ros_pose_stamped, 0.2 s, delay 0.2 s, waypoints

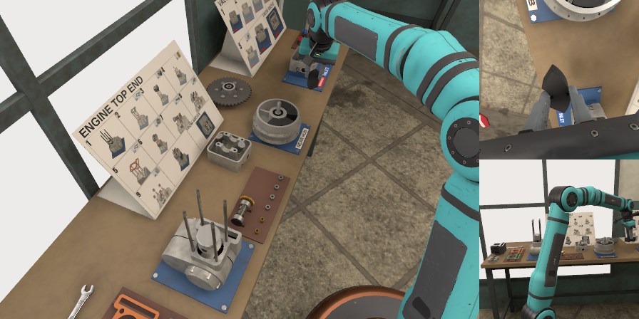R 777 -303 138, 13 -17 -98, 80 60 0, 31. Base. Camera 204 405 754, 52 -38 -77, -58 -82 1
pose: {position: {x: 0.7775, y: -0.3035, z: 0.1376}, orientation: {x: 0.444, y: 0.890, z: -0.047, w: 0.094}}
gripper: {position: 0.0310}
base: {forward: 0.0000, left: 0.0000, turn_left: 0.000}

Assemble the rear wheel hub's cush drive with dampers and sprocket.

pose: {position: {x: 0.7480, y: -0.2130, z: 0.1755}, orientation: {x: 0.469, y: 0.877, z: -0.049, w: 0.092}}
gripper: {position: 0.0212}
base: {forward: -0.0003, left: 0.0012, turn_left: 0.000}
